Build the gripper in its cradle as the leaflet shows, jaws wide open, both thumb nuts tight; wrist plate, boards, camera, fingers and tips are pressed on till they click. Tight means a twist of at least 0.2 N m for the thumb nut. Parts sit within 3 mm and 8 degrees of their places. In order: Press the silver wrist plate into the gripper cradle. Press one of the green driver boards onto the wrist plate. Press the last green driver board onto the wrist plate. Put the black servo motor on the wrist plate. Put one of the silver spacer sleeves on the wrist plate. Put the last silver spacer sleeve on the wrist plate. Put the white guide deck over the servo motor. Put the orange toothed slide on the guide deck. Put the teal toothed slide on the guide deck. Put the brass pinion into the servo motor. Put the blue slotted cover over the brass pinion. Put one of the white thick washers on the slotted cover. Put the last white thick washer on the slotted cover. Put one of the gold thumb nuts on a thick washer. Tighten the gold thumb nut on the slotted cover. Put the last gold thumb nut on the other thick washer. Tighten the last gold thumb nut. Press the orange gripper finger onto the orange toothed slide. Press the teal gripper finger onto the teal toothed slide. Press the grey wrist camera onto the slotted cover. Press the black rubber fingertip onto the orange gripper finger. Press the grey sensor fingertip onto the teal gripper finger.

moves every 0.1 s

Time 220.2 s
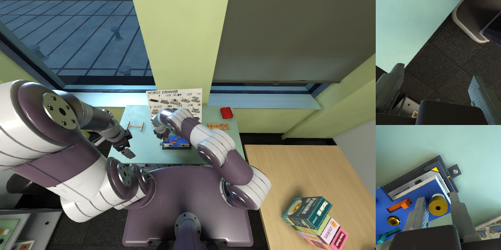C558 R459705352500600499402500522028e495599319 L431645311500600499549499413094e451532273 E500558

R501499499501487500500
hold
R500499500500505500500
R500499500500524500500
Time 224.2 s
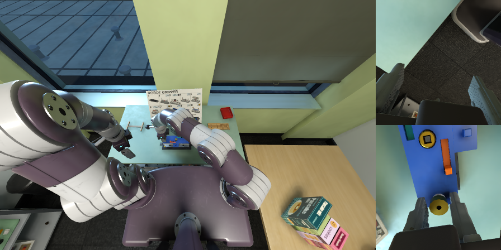C558 R459705352500600500514500401033e495599319 L431645311500600499549499413094e451532274 E500558

R501499499500442500500
R501499499500443500500
R501499499500442500500
R501499499500442500500
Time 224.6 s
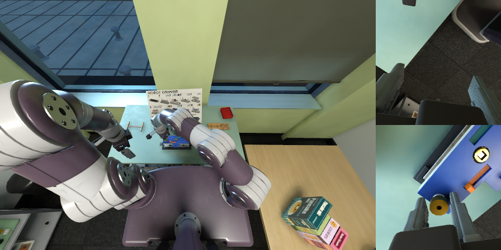C558 R459705352500600500583500445033e495599319 L431645311500600499549499413094e451532274 E500558

R501499499500442501500
R501499500500442501500
R501499500500443500500
R501499499500442500500
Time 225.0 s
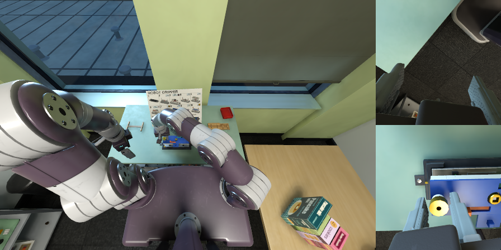C558 R459705352500600500597500526033e495598319 L431645311500600499549499413094e451532274 E500558

R500499499500443500500
R501499499500443500500
R501499499500442500500
R501499499500443500500
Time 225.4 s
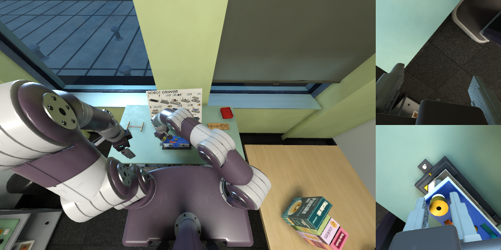C558 R459705352500600499544501590033e495599319 L431645311500600499549499413094e451532274 E500558

R501499499501442500500
R501499499501442500500
R501499499500442500500
R501499499500443500500
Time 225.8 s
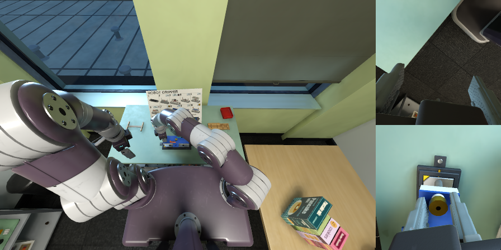C558 R459705352500600499462501593033e495599319 L431645311500600499549499413094e451532274 E500558

R501499499500443500500
R501499499500442500500
R501499499500442501500
R501499499500443501500
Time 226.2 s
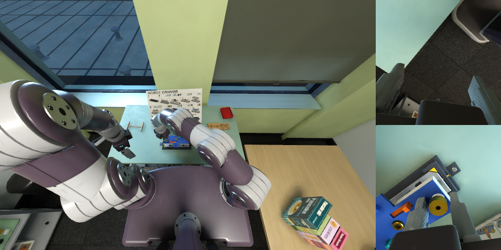C558 R459705352500600499406500533033e495599319 L431645311500600499549499413094e451532274 E500558

R501499499500442500500
R501499500501446500467
R501499499500466501500
R500499499500488501500
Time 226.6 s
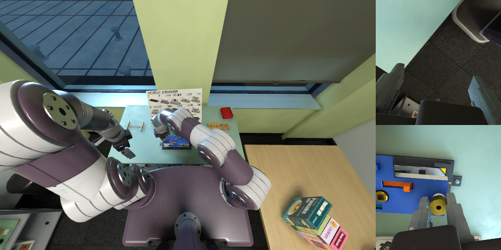C558 R459705352500600499404500473024e495599319 L431645311500600499549499413094e451532274 E500558

hold
R500499499500504500500
R500499499500523500500
R500499499500545500500
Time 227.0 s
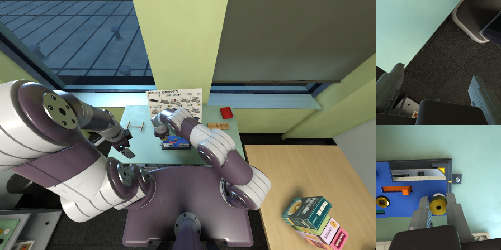C558 R459705352500600499400500494024e495599319 L430645311500600499549499413094e451532274 E500558

R500499499500556500500
R500499499500558500500
R500499499500559500500
R500499499500559500500
